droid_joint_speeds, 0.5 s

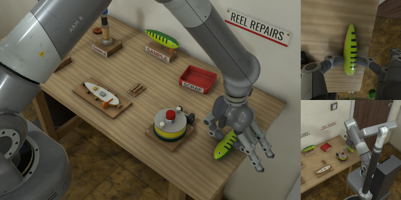R joints 4 53 -27 98 22 41 33, 575 -253 16, 0 -7 -100, -2 -100 7, 32, tips 0 -30 158, 30 115 165, 0 25 160, -30 115 165. Torso joints 773. Camera -52 -466 830, 54 44 -71, 63 -78 -1

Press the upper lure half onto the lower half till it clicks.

[-0.31, -0.08, -0.06, -0.14, -0.19, 0.26, 0.15, 0.89, 0.000, 0.000, 0.000, 0.000, -0.020, 0.012, 0.000, 0.000, 0.000, 0.000, -0.020, 0.012, 0.000]
